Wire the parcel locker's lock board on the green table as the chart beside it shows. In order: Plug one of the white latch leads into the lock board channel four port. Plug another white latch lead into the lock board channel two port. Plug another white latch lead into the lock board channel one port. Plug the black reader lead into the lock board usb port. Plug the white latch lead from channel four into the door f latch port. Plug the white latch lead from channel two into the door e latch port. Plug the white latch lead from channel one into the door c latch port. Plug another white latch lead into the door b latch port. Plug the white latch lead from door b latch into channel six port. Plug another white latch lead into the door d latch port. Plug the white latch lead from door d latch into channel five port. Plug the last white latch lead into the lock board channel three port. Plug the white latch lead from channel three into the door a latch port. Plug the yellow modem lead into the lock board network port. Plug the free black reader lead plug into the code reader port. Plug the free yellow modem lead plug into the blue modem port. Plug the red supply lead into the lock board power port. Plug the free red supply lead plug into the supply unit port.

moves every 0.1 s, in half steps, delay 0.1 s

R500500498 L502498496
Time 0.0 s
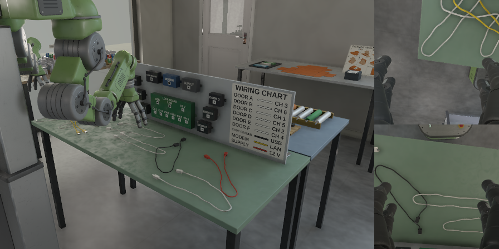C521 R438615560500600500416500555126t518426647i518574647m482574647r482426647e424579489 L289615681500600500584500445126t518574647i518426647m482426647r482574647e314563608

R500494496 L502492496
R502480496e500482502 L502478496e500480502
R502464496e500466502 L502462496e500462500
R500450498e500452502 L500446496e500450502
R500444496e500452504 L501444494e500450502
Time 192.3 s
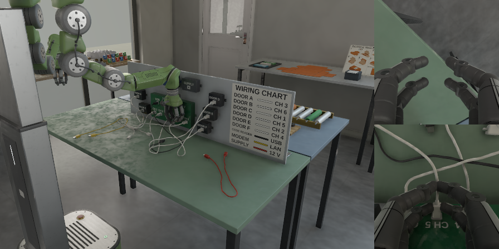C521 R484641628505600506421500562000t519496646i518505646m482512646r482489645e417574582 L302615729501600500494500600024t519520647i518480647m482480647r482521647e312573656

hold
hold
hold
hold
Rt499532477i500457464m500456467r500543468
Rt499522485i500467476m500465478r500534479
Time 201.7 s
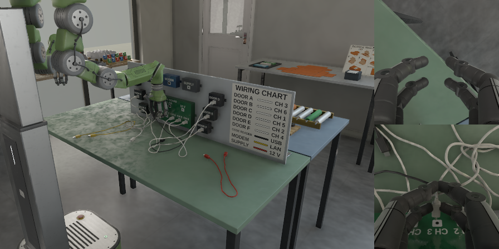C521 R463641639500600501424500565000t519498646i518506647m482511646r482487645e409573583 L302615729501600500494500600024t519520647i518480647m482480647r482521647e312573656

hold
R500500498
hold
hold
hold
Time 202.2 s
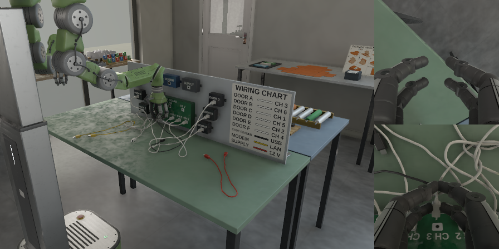C521 R463642639501600501424500565000t519498646i518506647m482511646r482487645e409574583 L302615729501600500494500600024t519520647i518480647m482480647r482521647e312573656

hold
hold
hold
hold
hold
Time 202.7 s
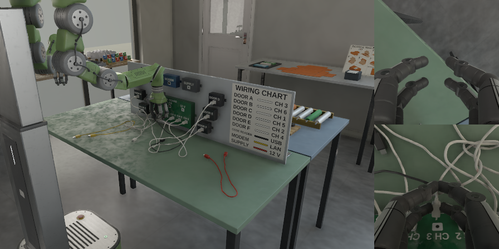C521 R463642639501600501424500565000t519498646i518506647m482511646r482487645e409574583 L302615729501600500494500600024t519520647i518480647m482480647r482521647e312573656

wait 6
R505498506500494500500
R511496511500490500500
R511496511
R509496509
R507498507
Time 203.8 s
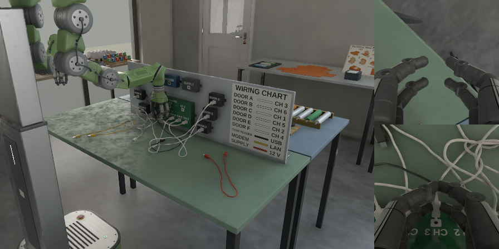C521 R464642641501600501422500562000t519498646i518506647m482511646r482487645e411573585 L302615729501600500494500600024t519520647i518480647m482480647r482521647e312573656

R507498505
R504498504502500500500
R507496505
R507496505504500498500
R509496507
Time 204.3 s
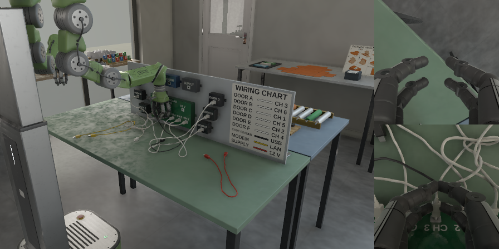C521 R466641643501600502421500562000t519498646i518506647m482511646r482487645e412573586 L302615729501600500494500600024t519520647i518480647m482480647r482521647e312573656

R509496509504500498500
R511496509504500498500
R511494511506500495500
R511494513506500495500
R511498511
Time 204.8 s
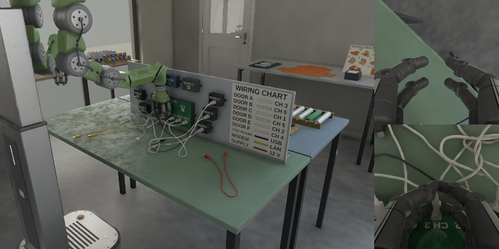C521 R467641644503600504421500562000t519498646i518506647m482511646r482488645e412573586 L302615729501600500494500600024t519520647i518480647m482480647r482521647e312573656

R511496511506500497500
R511496511
hold
hold
hold
